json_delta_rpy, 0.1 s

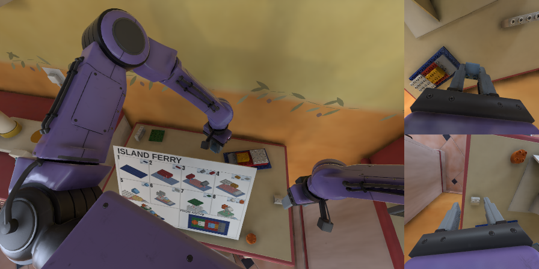R 397 -160 113, 0 0 -100, -56 83 0, 55. L 485 163 89, 0 0 -100, 24 97 0, 31. Base. Camera 114 33 739, 51 26 -82, 46 -89 0

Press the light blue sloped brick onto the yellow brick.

{"left": {"position": {"x": 5.9, "y": -17.7, "z": 0.3}, "rotation": {"roll": 0.0, "pitch": 0.0, "yaw": -6.9}, "grip": 0.21}}
